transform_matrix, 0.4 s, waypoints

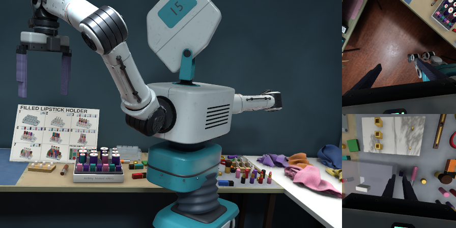R 241 -502 876, 13 11 -99, -73 -66 -16, 25. L 306 398 1242, 0 0 -100, 0 -100 0, 128. Base. Camera -534 991 1390, 54 -82 -18, -82 -56 9
right matrix: 0.669 -0.733 0.126 0.241 -0.744 -0.660 0.107 -0.502 0.005 -0.165 -0.986 0.876; gripper: 0.025
left matrix: 1.000 0.002 0.002 0.306 0.002 -1.000 -0.001 0.398 0.002 0.001 -1.000 1.242; gripper: 0.128
base: 0.000 0.000 0.000

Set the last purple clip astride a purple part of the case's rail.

right matrix: 0.668 -0.733 0.125 0.241 -0.744 -0.660 0.107 -0.502 0.004 -0.165 -0.986 0.822
